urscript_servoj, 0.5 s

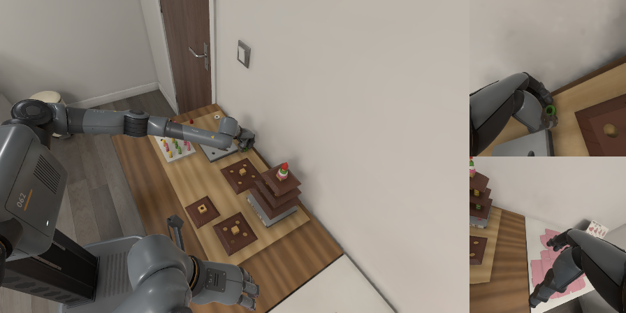R joints 62 96 -43 102 -100 76 -137, 561 -341 1094, 0 -1 -100, 96 -30 0, 96, tips 17 -13 122, 29 106 123, 6 107 125, -18 107 121. L joints 63 25 -53 38 32 -59 62, 803 263 828, 1 0 -100, -87 -49 -1, 25, tips 17 -25 123, 25 -66 125, 6 -67 125, -13 -40 67. Torso joints 606. Base. Camera 530 -440 1664, 19 61 -77, 97 -24 5
servoj([1.0779, 1.6829, -0.7450, 1.7818, -1.7427, 1.3228, -2.3988]) # right
rq_move(0) # right
set_thumb([0.017, -0.013, 0.122]) # right
set_index([0.029, 0.106, 0.123]) # right
set_middle([0.006, 0.107, 0.125]) # right
set_ring([-0.018, 0.107, 0.121]) # right
servoj([1.1006, 0.4448, -0.9264, 0.6697, 0.5552, -1.0255, 1.0805]) # left
rq_move(187) # left
set_thumb([0.017, -0.025, 0.123]) # left
set_index([0.025, -0.066, 0.125]) # left
set_middle([0.006, -0.067, 0.125]) # left
set_ring([-0.013, -0.040, 0.067]) # left
set_torso([0.606])
set_base([0.000, 0.000, 0.0000])

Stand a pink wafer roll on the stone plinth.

servoj([1.0788, 1.6817, -0.7452, 1.7813, -1.7436, 1.3235, -2.3983]) # right
servoj([1.1026, 0.4354, -0.9301, 0.6506, 0.5558, -1.0138, 1.0798]) # left
rq_move(245) # left
set_thumb([0.017, -0.029, 0.123]) # left
set_index([0.025, -0.061, 0.124]) # left
set_middle([0.006, -0.062, 0.124]) # left
set_base([0.000, 0.000, -0.0002])
